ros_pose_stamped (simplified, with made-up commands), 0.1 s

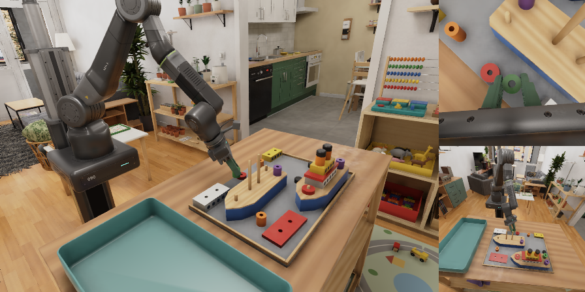R 568 267 848, 33 36 -87, 73 -68 -1, 26. Base. Camera 1042 -306 1271, -63 66 -41, 74 67 -6
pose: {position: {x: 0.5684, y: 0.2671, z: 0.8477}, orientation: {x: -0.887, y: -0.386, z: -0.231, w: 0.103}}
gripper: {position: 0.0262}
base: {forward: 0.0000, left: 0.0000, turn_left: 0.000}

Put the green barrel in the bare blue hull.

pose: {position: {x: 0.5932, y: 0.2926, z: 0.8716}, orientation: {x: -0.905, y: -0.339, z: -0.239, w: 0.090}}
gripper: {position: 0.0000}
base: {forward: -0.0001, left: 0.0001, turn_left: 0.000}
